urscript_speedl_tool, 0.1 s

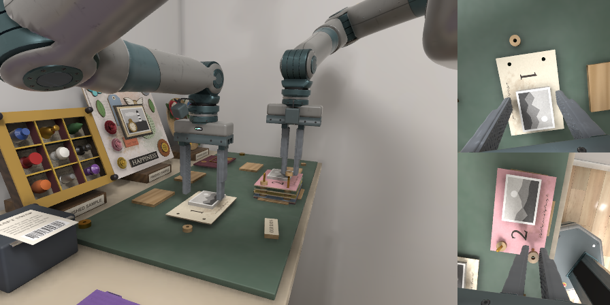R 163 198 700, 0 100 0, 94 0 -35, 19. L -54 238 634, 0 100 0, -93 0 36, 77. Base. Camera 295, 1 22 98, 100 -3 0

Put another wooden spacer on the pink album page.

speedl(in_tool([0.000, 0.000, 0.069, 0.00, 0.00, 0.00]), a=5) # right
rq_move(230) # right
speedl(in_tool([-0.002, 0.001, 0.051, 0.00, 0.00, 0.00]), a=5) # left
rq_move(101) # left
set_base([0.000, 0.000, 0.00])
